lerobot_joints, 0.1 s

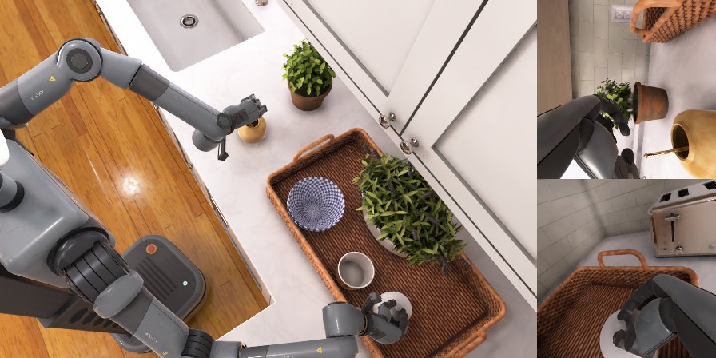R joints -5 52 40 71 -145 51 -98, 495 -765 109, 77 -1 -63, -17 -97 -19, 6, tips 17 29 124, 25 58 125, 6 45 64, -14 43 57. L joints 112 13 -113 74 -136 66 -116, 669 -66 147, 58 54 -61, -79 55 -27, 8, tips 18 -29 107, 25 -64 109, 6 -44 75, -13 -41 66. Torso joints 731. Camera 197 -571 1172, 30 26 -92, 68 -74 1
{"right_j1.pos": -4.8, "right_j2.pos": 51.7, "right_j3.pos": 40.0, "right_j4.pos": 71.1, "right_j5.pos": -145.3, "right_j6.pos": 51.3, "right_j7.pos": -98.3, "right_grip.pos": 6, "right_thumb_x.pos": 17.2, "right_thumb_y.pos": 29.3, "right_thumb_z.pos": 123.9, "right_index_x.pos": 24.5, "right_index_y.pos": 58.4, "right_index_z.pos": 124.9, "right_middle_x.pos": 5.6, "right_middle_y.pos": 44.9, "right_middle_z.pos": 63.8, "right_ring_x.pos": -13.5, "right_ring_y.pos": 42.6, "right_ring_z.pos": 56.8, "left_j1.pos": 112.0, "left_j2.pos": 13.3, "left_j3.pos": -112.6, "left_j4.pos": 74.3, "left_j5.pos": -135.8, "left_j6.pos": 65.8, "left_j7.pos": -115.5, "left_grip.pos": 9, "left_thumb_x.pos": 17.6, "left_thumb_y.pos": -28.9, "left_thumb_z.pos": 107.3, "left_index_x.pos": 25.5, "left_index_y.pos": -63.7, "left_index_z.pos": 109.4, "left_middle_x.pos": 5.6, "left_middle_y.pos": -43.7, "left_middle_z.pos": 74.8, "left_ring_x.pos": -13.1, "left_ring_y.pos": -40.5, "left_ring_z.pos": 66.3, "t1.pos": 730.7}

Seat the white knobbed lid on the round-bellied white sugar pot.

{"right_j1.pos": -4.9, "right_j2.pos": 51.9, "right_j3.pos": 40.0, "right_j4.pos": 71.2, "right_j5.pos": -145.3, "right_j6.pos": 51.4, "right_j7.pos": -98.2, "right_grip.pos": 8, "right_thumb_x.pos": 17.2, "right_thumb_y.pos": 27.3, "right_thumb_z.pos": 123.9, "right_index_x.pos": 24.5, "right_index_y.pos": 59.4, "right_index_z.pos": 124.9, "right_middle_x.pos": 5.6, "right_middle_y.pos": 45.0, "right_middle_z.pos": 63.7, "right_ring_x.pos": -13.3, "right_ring_y.pos": 42.2, "right_ring_z.pos": 56.9, "left_j1.pos": 112.1, "left_j2.pos": 13.3, "left_j3.pos": -112.6, "left_j4.pos": 74.3, "left_j5.pos": -135.8, "left_j6.pos": 65.8, "left_j7.pos": -115.5, "left_grip.pos": 9, "left_thumb_x.pos": 17.5, "left_thumb_y.pos": -28.2, "left_thumb_z.pos": 107.8, "left_index_x.pos": 25.3, "left_index_y.pos": -63.8, "left_index_z.pos": 109.3, "left_middle_x.pos": 5.6, "left_middle_y.pos": -43.8, "left_middle_z.pos": 74.9, "left_ring_x.pos": -13.3, "left_ring_y.pos": -40.5, "left_ring_z.pos": 65.9, "t1.pos": 730.7}
